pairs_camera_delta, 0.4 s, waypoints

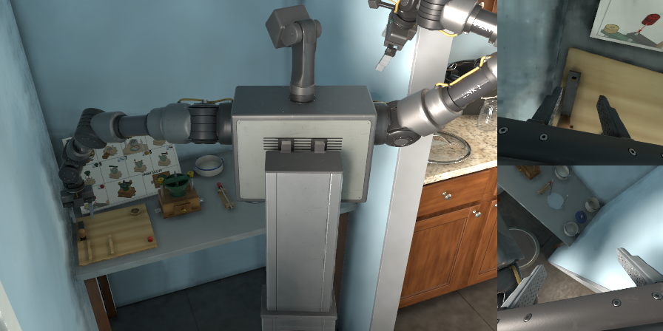R 370 -317 1347, -15 41 90, 26 -86 43, 110. L -616 191 1829, 2 84 54, 93 -21 30, 54. Base. Camera 1201, -3 -83 -55

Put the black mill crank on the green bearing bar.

R: position x=+0 y=+0 z=+1 | L: position x=-1 y=+27 z=+17 rotation rx=-0.1 ry=-0.7 rz=+1.1 | base forward=+0 left=+0 turn_left=+0.0
